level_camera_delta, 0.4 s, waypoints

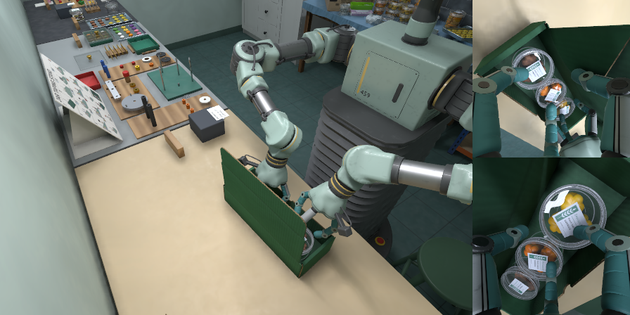R 71 727 525, -19 97 -15, 76 24 61, 70, tips 0 -44 145, 37 22 145, -37 22 145. L 164 662 396, -42 90 -7, -70 -37 -61, 68, tips 0 40 145, 38 -22 145, -38 -22 146. Base. Camera 805, -1 72 70, 100 2 0

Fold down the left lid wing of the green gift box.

R500509500499500500503t500500501i499502501m496502502 L483500493500500500502t500504500i500500500m501500500 B500500500
